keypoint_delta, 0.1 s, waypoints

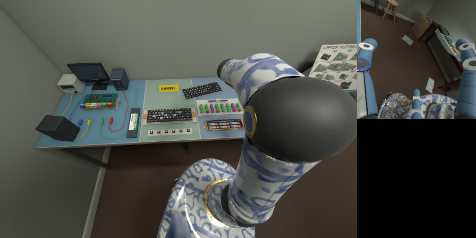R 372 356 240, 81 31 -50, -50 -9 -86, 142, tips 0 -82 147, 71 41 147, -71 41 147. Camera 691, 0 85 53, 100 0 0

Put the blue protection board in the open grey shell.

Rt500503500i498499500m502498500
